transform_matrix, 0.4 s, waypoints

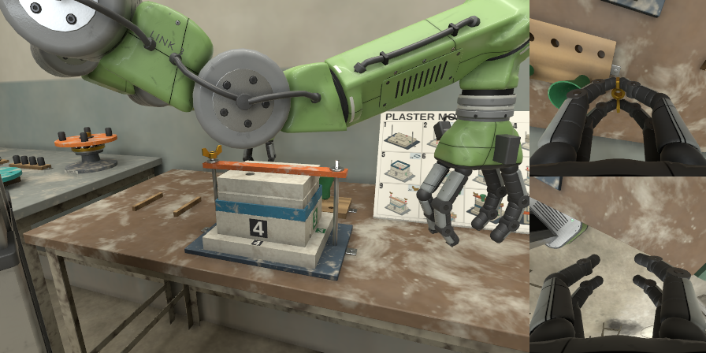R 422 -394 163, 0 0 -100, 84 -55 0, 48, tips 18 -32 147, 18 32 147, -18 31 147, -18 -31 147. L 540 221 99, 1 0 -100, -67 74 0, 0, tips 19 7 146, 18 -7 146, -18 -6 146, -18 8 146. Base. Camera -43 -545 371, 59 75 -29, 78 -62 -4
right matrix: 0.546 0.838 -0.005 0.422 0.838 -0.546 -0.002 -0.394 -0.005 -0.002 -1.000 0.163; gripper: 0.048; thumb: 0.018 -0.032 0.147; index: 0.018 0.032 0.147; middle: -0.018 0.031 0.147; ring: -0.018 -0.031 0.147
left matrix: -0.743 -0.669 0.006 0.540 -0.669 0.743 0.005 0.221 -0.008 0.000 -1.000 0.099; gripper: 0.000; thumb: 0.019 0.007 0.146; index: 0.018 -0.007 0.146; middle: -0.018 -0.006 0.146; ring: -0.018 0.008 0.146
base: 0.000 0.000 0.000

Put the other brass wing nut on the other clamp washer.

right matrix: 0.546 0.838 -0.004 0.422 0.838 -0.546 -0.003 -0.394 -0.004 -0.002 -1.000 0.163
left matrix: -0.802 -0.597 0.003 0.523 -0.597 0.802 -0.004 0.078 0.000 -0.005 -1.000 0.181; thumb: 0.019 -0.026 0.122; index: 0.018 0.039 0.108; middle: -0.018 0.038 0.108; ring: -0.018 -0.036 0.110
